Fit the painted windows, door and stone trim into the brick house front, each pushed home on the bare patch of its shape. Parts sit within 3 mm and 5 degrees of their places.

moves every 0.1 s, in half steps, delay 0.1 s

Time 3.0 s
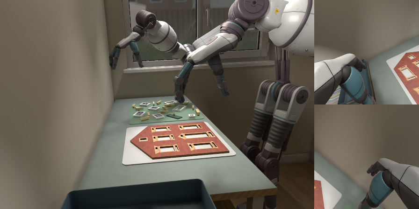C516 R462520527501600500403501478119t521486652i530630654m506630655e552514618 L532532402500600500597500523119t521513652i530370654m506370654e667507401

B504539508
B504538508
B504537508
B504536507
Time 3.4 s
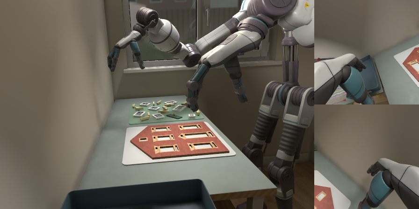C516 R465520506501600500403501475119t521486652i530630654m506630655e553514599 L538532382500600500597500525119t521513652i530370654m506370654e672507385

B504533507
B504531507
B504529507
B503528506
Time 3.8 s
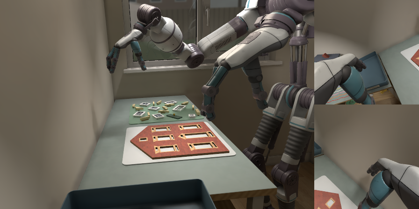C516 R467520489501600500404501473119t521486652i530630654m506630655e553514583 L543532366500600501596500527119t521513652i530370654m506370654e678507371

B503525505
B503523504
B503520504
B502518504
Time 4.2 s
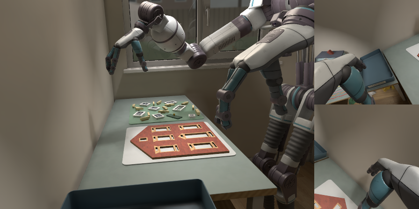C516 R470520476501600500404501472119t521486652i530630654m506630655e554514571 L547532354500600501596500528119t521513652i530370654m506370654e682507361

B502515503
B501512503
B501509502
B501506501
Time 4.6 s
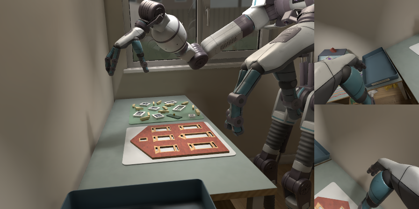C516 R471520468501600500404501471119t521486652i530630654m506630655e555514563 L549532347500600501596500529119t521513652i530370654m506370654e684507355

hold
hold
hold
hold
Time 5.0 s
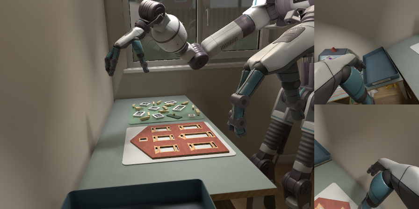C516 R471520467501600500404501471119t521486652i530630654m506630655e555514561 L549532346500600500596500529119t521513652i530370654m506370654e685507353

hold
hold
hold
hold
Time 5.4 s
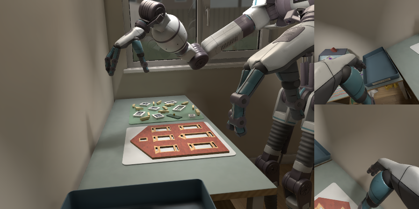C516 R471520467501600500404501471119t521486652i530630654m506630655e555514561 L549532347500600500596500529119t521513652i530370654m506370654e685507353

hold
R499510515500498500500
R498522529500496500500t500501501i500499501m500498500
R499538549500494500500t500505501i500495501m500495500
R497544562500490500500t500508501i500492501m500492500
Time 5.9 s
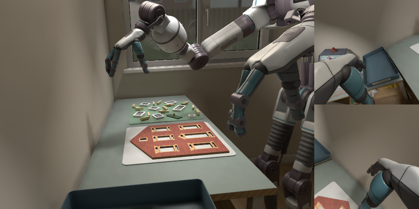C516 R471522470501600500405501470119t521486652i530629654m506630654e556515564 L549532346500600500596500529119t521513652i530370654m506370654e685507353

R497556579500488500500t500511501i500491500m500490500
R495562587500488500500t500512501i500495499m500489500
R496566593500486500500i500497498m500489500
R496562593500486500500i500496499m500489500
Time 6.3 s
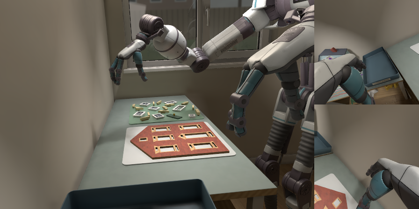C516 R470533485500600500407500463100t521498654i530616656m506619654e561521578 L549532347500600500596500529119t521513652i530370654m506370654e685507353

R496562593500486500500t500501498i500493499m500489500
R496562593500486498500t500504499i500491500m500489500
R497562595500486498500t500508500i500490500m500489500
R495560595500486500500t500510500i500489500m500489500
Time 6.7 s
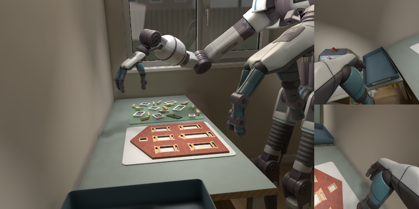C516 R470546504500600500412501453083t522504653i530609654m506605654e569525594 L549532347500600500596500529119t521513652i530370654m506370654e685507353

R495558595498488500500t500511500i500489500m500489500e535498576
R495558595498486500500t500510500i500489500m500489500e534494572
R495554597500486500500t500510500i500489500m500489500e533494566
R495554599500486500500t500510500i500489500m500495500
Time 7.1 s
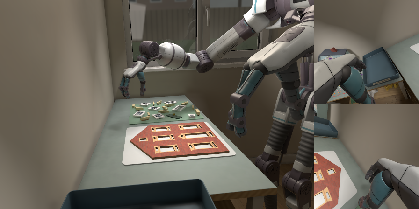C516 R469558523500600500417500445057t522516653i530596655m506591655e576525610 L549532347500600500596500529119t521513652i530370654m506370654e685507353

R495554599500486500500t500510500i500495500m500496500
R495550599500486500500t500510500i500495500
R494546602500486500500t500502499i500497499m500497499
R496548601500486500500t501511498i500489498m500495499
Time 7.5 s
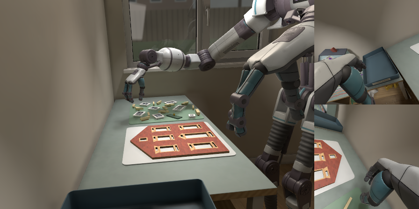C516 R468568543500600500423500436037t522528654i530586655m506584655e583524621 L549532347500600500596500529119t521513652i530370654m506370654e685507353

R494546604500484500500t500502500i500498500m499500500
R494542604500484500500t500504499i500499500m500499500
R494538604500484500500t500512498i500495499m500497499
R495538606500486500500t499499500i500502500m500501500
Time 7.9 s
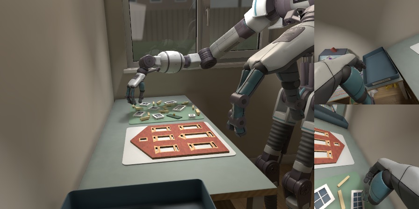C516 R467578564500600500430500428028t522533653i530581654m505582654e587521629 L549532347500600500596500529119t521513652i530370654m506370654e685508353

R493532608500486500500i500503501
R495528606502484500500
R496522593502486500500t500497501
R497520577502488500500
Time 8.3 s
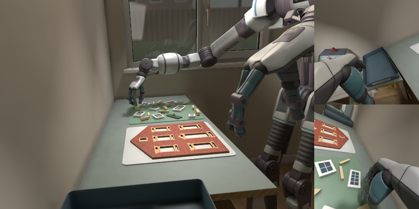C516 R466584586500600499439499421029t521534653i530582655m506582654e589519633 L549532347500600500596500529119t521513652i530370654m506370654e685508353

R497516550
R497514525
R500510508
R500504502500498500500
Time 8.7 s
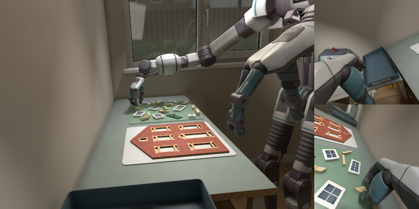C516 R466588597500600499443499418030t521533653i530583655m506583654e588518633 L549532347500600500596500529119t521513652i530370654m506370654e685507353

hold
hold
hold
hold
hold
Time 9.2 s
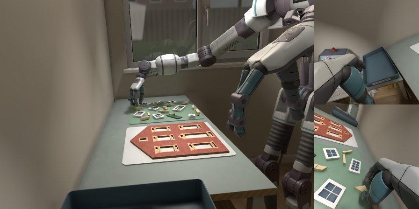C516 R466589598500600499444499417030t521533653i530583655m506583654e587518632 L549532347500600500596500529119t521513652i530370654m506370654e685507353

R500508498502502498500
R500516498
R500524498
R500526500t500503500i500498500m500499501
R500524498t500506500i500495500m500496501
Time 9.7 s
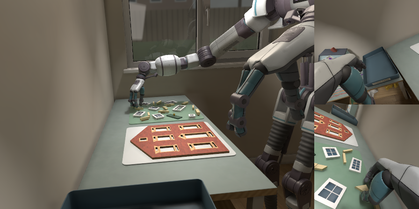C516 R466591598501600500443500418030t521533653i530583655m506583654e587519631 L549532347500600500596500529119t521513652i530370654m506370654e685508353

R500518498i500495500m500495500
R500510500t500505500i500494500m500494500
Rt500504500i500494500m500494500
Rt500500499i500499500m500499500
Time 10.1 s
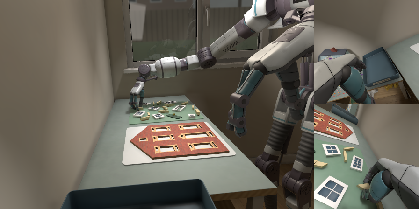C516 R466595597501600500443500418020t521538653i530578655m505578655e586521629 L549532347500600500596500529119t521513652i530370654m506370654e685507353

Rt501506498i500497498m500499498
Rt501512497i500494498m501498498
Rt501515496i500492497m501496498
hold
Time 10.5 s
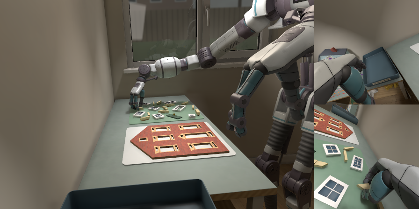C516 R466595597501600500443500418017t522539653i530576654m506577654e587521629 L549532347500600500596500529119t521513652i530370654m506370654e685508353

R500500500i500491497m500495498
hold
hold
R500484500
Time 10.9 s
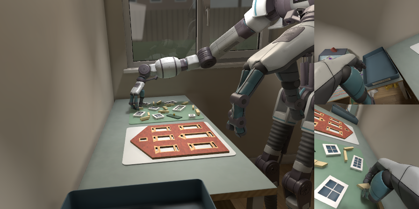C516 R466595597501600500443500418016t522540653i530576654m506577654e587521629 L549532347500600500596500529119t521513652i530370654m506370654e685507353

R501466496
R510448479500504500500
R523448456500508498500
R537464426500514500500
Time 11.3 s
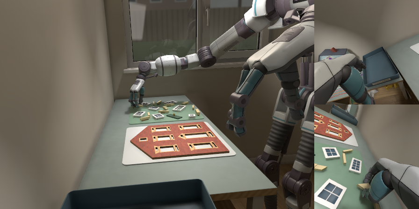C516 R466589596501600500442500418016t522540653i531576654m506577654e588519632 L549532347500600500596500529119t521513652i530370654m506370654e685507353

R547482406498520500500
R554498392498522500500
R554498392498522500500
R554500392498520500500
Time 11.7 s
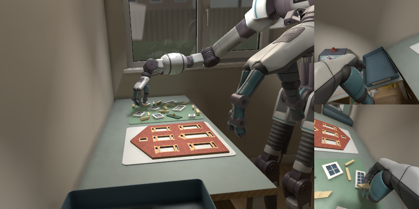C516 R475585579501600500432501426016t521540653i531576654m506577654e595521637 L549532347500600500596500529119t521513652i530370654m506370654e685508353

R554502394498520500500
R552502394498520500500
R552500392498522500500
R554500394498522500500
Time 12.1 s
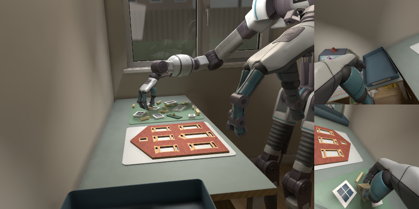C516 R486584557500600500422500437016t522540653i531576654m506577654e600527636 L549532347500600500596500529119t521513652i530370654m506370654e684508353

R554500392498522500500
R554502394500520500500
R552502392500520500500
R552500394500522500500
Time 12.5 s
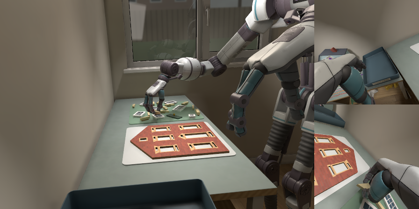C516 R496585535500600499413499450016t521540653i531576654m506577654e603537626 L549532347500600500596500529119t521513652i530370654m506370654e684507353

R552500394500522500500e509552422
R554502394500522500500e508550418
R552500392500520500500
R554504392500520500500
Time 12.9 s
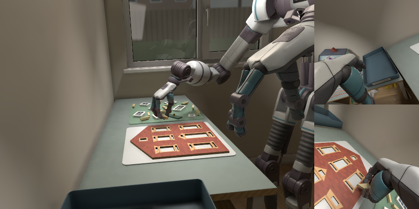C516 R507584513499600498407499464016t522540653i531576654m506577654e605548611 L549532347500600500596500529119t521513652i530370654m506370654e684507353

R552500392500522502500
R552500394500522502500
R553504396502520500500
R544512410502518500500e513524411
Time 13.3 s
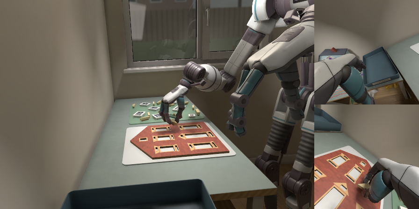C516 R517585491499600498402498479016t522540653i531576654m506577654e609558590 L549532347500600500596500529119t521513652i530370654m506370654e684507353

R536522431500514500500e514518433
R520528461500508500500e513512464
R511528483
R501514496
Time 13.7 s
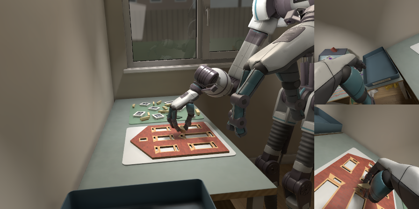C516 R525588477499600499401499489016t522540653i531576654m506577654e612562576 L549532346500600500596500529119t521513652i530370654m506370654e684508353

hold
hold
hold
hold
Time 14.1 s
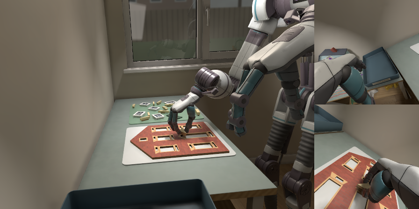C516 R525590476499600499401499489016t522540653i531576654m506577654e612563576 L549532347500600500596500529119t521513652i530370654m506370654e685507353

hold
hold
R500504502500500502500
R502508502
R502510502500498502500
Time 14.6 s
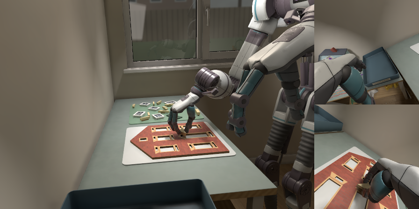C516 R525590476498600499401498489016t522540653i531576654m506577654e612563576 L549532347500600500596500529119t521513652i530370654m506370654e685507353

R498508502
R497508503
R497508503
R496506501
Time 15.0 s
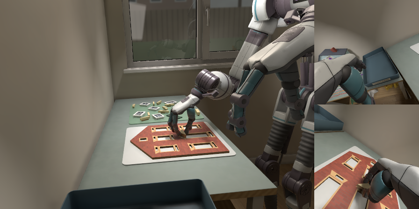C516 R525592477498600499401497488016t522540653i531576654m506577654e613563577 L549532347500600500596500529119t521513652i530370654m506370654e685508353

R496506501
R496504501t502512496i499491497m501494498
R498506502
R498506500
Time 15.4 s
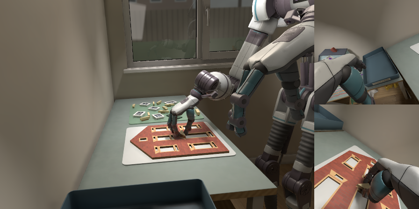C516 R524593477498600499401498488016t522540653i530575654m506577654e613563577 L549532347500600500596500529119t521513652i530370654m506370654e685508353

R500508500
R500506500
R502504500
hold
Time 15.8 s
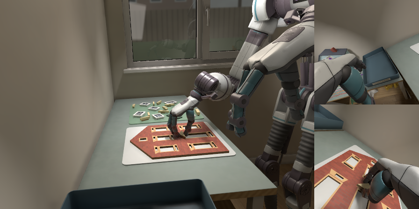C516 R524594477497600499401497488016t522540652i530575654m506577654e613563577 L549532347500600500596500529119t521513652i530370654m506370654e685507353

hold
R500504500t501511498i499492498m500496499
Rt500505499i500497499m500498499
Rt500500499i500501500m501500500
R500502500t500499500m500501500
Ri500501500m500501500
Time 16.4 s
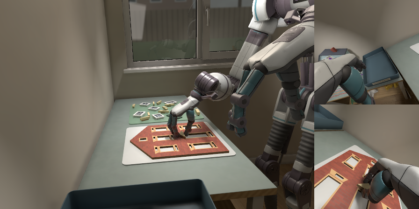C516 R524594477497600499401497488018t522539652i530576654m506577654e613563577 L549532347500600500596500529119t521513652i530370654m506370654e685508353

R500500500t500499500i500501500m500501500
R500496500t500499500i500503500m500502500
R500490500t500498500i500504500m500503500
R500476500
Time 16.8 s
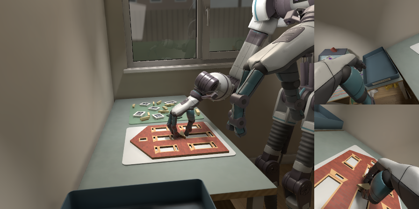C516 R524594477498600499401497488022t522537653i530578654m506579654e613563577 L549532347500600500596500529119t521513652i530370654m506370654e685508353

R500468500i500502500m500502500
R500476500t500498500i500502500
Rm500501500
hold
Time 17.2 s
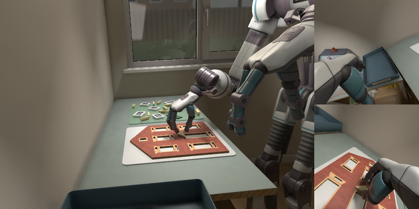C516 R524589477497600499401497488026t522535653i530581654m506582654e612563576 L549532347500600500596500529119t521513652i530370654m506370654e685507353

hold
R502492508
R506486519500502500500t500501500m500498500
R514488544500504500500t500504500i500497500m500496500e509496539
R520496569502506498500
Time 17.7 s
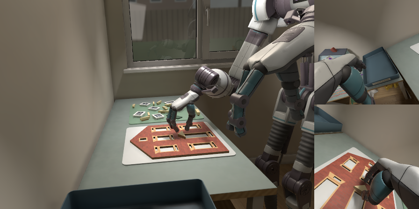C516 R525588479497600499401497489027t522535653i530582654m506582654e613562578 L549532346500600500596500529119t521513652i530370654m506370654e685507353

R525500593502506498500
R528500600500506500500t500499500i499501500
R531500604500508500500t500504499i499498499m500498499
R529500604500508498500t500500501i500499500m499500500
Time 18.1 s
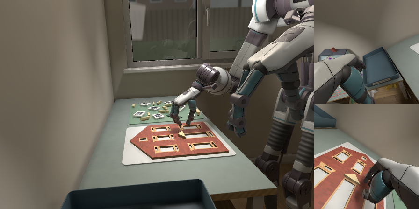C516 R530587495498600499400498493021t522538653i530579654m506578654e619562592 L549532347500600500596500529119t521513652i530370654m506370654e685507353

R529500604502508498500t500501500m500499500e542480589
R529500604502508500500t500506499i500497500m500498500e543474591
R529500604502508500500t500499500i500500501m500501500e545470590
R529500604502508498500i500500501
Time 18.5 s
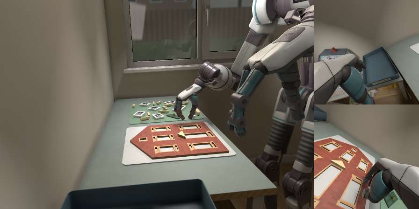C516 R536587517498600500400498499017t522540653i530578654m506577654e629558610 L549532346500600501596500529119t521513652i530370654m506370654e685508353

R529500604502508498500
R529500604500508498500
R529500604500508500500
R529500604502508500500e552442585
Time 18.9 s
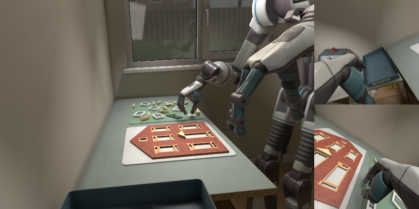C516 R542587538499600499400499504020t522538653i530578655m506578654e640550628 L549532347500600501596500529119t521513652i530370654m506370654e685508353

R529500604502508498500
R527500605502508498500
R529502604502508498500
R529500604502508500500
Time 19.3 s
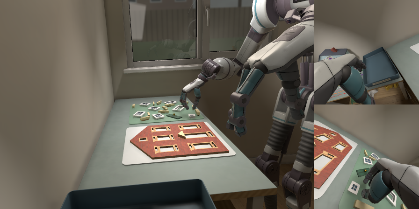C516 R548587560500600500400500510020t522538653i530578655m506578654e651538645 L549532347500600500596500529119t521513652i530370654m506370654e685507353

R529500604500508500500e557422565
R528502600500508500500
R524504589502506500500
R520506571502504500500
